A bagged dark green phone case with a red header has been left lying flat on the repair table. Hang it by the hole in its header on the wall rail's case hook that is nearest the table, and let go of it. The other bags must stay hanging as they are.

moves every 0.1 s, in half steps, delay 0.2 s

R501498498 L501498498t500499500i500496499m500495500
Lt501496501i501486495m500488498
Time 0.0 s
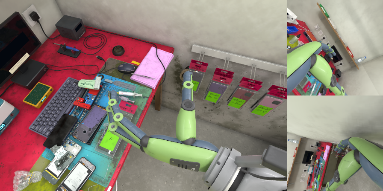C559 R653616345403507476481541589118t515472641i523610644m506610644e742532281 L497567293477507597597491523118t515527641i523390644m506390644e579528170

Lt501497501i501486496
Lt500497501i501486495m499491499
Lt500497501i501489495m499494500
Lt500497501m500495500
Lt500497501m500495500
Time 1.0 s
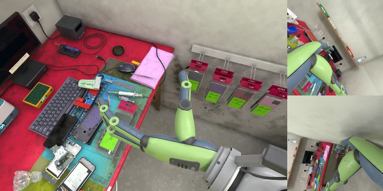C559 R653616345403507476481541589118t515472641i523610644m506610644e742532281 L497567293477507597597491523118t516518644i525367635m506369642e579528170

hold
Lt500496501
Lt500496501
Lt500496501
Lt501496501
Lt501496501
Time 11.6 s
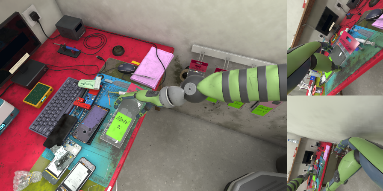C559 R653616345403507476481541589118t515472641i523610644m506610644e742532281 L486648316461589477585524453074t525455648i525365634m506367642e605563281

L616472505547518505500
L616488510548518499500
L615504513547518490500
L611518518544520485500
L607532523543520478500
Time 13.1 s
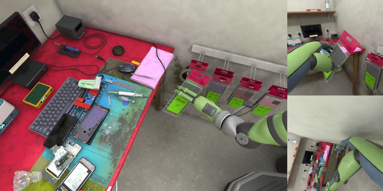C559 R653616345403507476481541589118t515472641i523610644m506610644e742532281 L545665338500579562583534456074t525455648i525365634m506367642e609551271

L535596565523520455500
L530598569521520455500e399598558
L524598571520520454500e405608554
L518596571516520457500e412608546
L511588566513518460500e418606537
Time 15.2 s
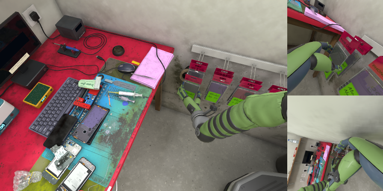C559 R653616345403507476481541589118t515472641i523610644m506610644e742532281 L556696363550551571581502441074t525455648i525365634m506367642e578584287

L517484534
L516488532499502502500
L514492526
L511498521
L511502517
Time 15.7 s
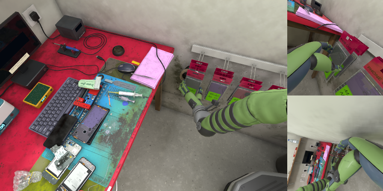C559 R653616345403507476481541589118t515472641i523610644m506610644e742532281 L558694368550552569580503440074t525455648i525365634m506367642e580582287

L507504515
L507506515
L505506515e512510507
L506504513
L505502515
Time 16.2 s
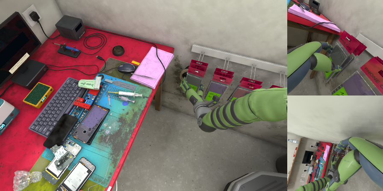C559 R653616345403507476481541589118t515472641i523610644m506610644e742532281 L560694372550552569580503439074t525455648i525365634m506367642e581584288

L505500515
L504500512
L505502510
hold
hold
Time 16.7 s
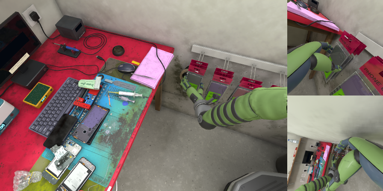C559 R653616345403507476481541589118t515472641i523610644m506610644e742532281 L561695375550552569580503439074t525455648i525365634m506367642e582586289

hold
hold
Lt499505501i501490494m500492497
Lt497526503i501488492m499489495
Li501488492m499487494
hold
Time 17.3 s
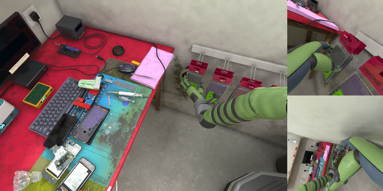C559 R653616345403507476481541589118t515472641i523610644m506610644e742532281 L562695376550552569580503440075t525455648i525364633m506365642e582586289

Li499501501m500497500
Li499503503
Li499504503
Lm500501501
hold
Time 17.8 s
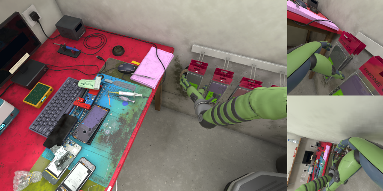C559 R653616345403507476481541589118t515472641i523610644m506610644e742532281 L562695376550552569580503440112t522481651i526355628m506353637e582586289

hold
L492494482
L483492461
L469484430
L459476405e469462475
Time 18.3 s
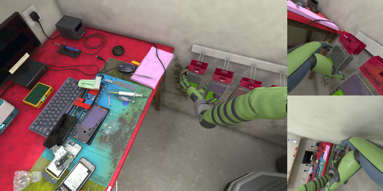C559 R653616345403507476481541589118t515472641i523610644m506610644e742532281 L562695376550552569580503439111t522481651i525357629m506354638e582586289

L453466392e464454470
L451460387e464450465
L453460392
L456462400
L466468419
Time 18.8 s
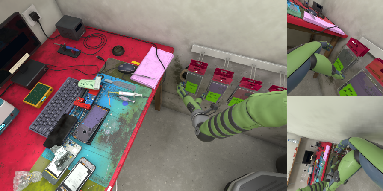C559 R653616345403507476481541589118t515472641i523610644m506610644e742532281 L554691359550552569580503440111t522481651i525357629m506354638e577579285

L475476441
L486486465
hold
L498496493
hold
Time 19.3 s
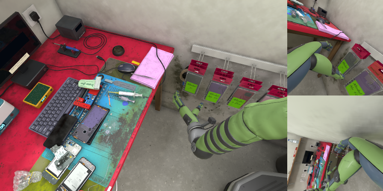C559 R653616345403507476481541589118t515472641i523610644m506610644e742532281 L548686345550552569580503440111t522481651i525357629m506354638e571572279

hold
hold
hold
hold
hold
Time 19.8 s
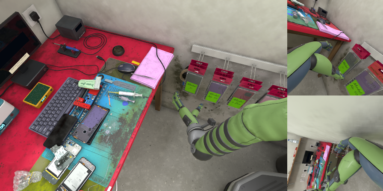C559 R653616345403507476481541589118t515472641i523610644m506610644e742532281 L548685344550552569580503440111t522481651i525357629m506354638e570572278

hold
hold
hold
hold
hold
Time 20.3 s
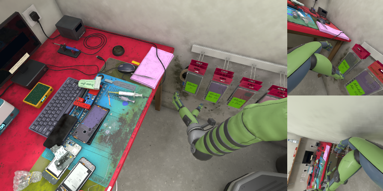C559 R653616345403507476481541589118t515472641i523610644m506610644e742532281 L548685344550552569580503440111t522481651i525357629m506354638e570572278

hold
hold
hold
hold
hold
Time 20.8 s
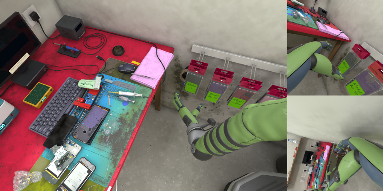C559 R653616345403507476481541589118t515472641i523610644m506610644e742532281 L548685344550552569580503440111t522481651i525357629m506354638e570572278

done
